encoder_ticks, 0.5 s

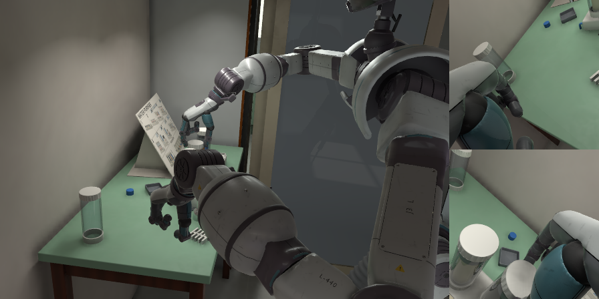R joints 107 71 -97 125 57 -54 48, 627 -255 202, -1 2 -100, 95 30 0, 32, tips 22 22 153, 22 94 154, 9 56 78. L joints 36 60 -24 129 55 -67 15, 562 251 134, 0 0 -100, -85 53 0, 18, tips 24 -31 133, 25 -86 136, 9 -54 93. Torso joints 497. Base. Camera 315 1028 663, 15 -93 -34, -98 -18 6
3269,2852,941,3471,2697,1435,2596,32,22,22,153,22,94,154,9,56,78,2458,2735,1776,3515,2669,1286,2217,18,24,-31,133,25,-86,136,9,-54,93,497,0,0,2048

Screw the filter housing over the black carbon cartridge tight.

3223,2721,986,3501,2560,980,3248,18,25,51,146,26,64,147,9,56,78,2456,2735,1775,3513,2669,1288,2216,18,24,-31,133,25,-85,135,9,-54,93,498,0,0,2048
